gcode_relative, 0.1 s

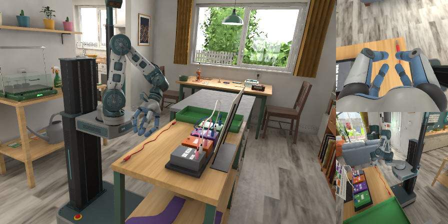R 396 -166 119, 1 -63 -77, -61 61 -51, 32, tips 0 -25 157, 26 0 157, 0 25 157, -26 0 157. Base. Camera 899 -949 517, -41 86 -31, 89 45 6

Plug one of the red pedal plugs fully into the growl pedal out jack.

G91 G1 X-6.2 Y-18.3 Z-13.0 A-1.3 B1.6 C1.6 S32.0
